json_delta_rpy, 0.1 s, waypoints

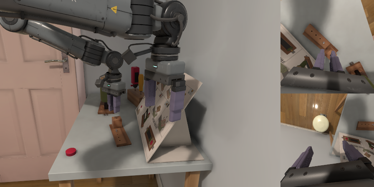R 253 -240 239, 0 0 -100, 0 100 0, 94. L 259 92 114, 0 0 -100, -37 93 0, 21. Base. Camera -11 -576 414, 49 82 -31, 86 -51 2

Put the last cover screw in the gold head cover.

{"right": {"position": {"x": 0.2, "y": -0.2, "z": -0.3}}, "left": {"position": {"x": -7.7, "y": -20.8, "z": -49.5}, "rotation": {"roll": 0.0, "pitch": 0.1, "yaw": -0.2}}, "base": {"forward": -0.4, "left": 0.3, "turn_left": 0.0}}
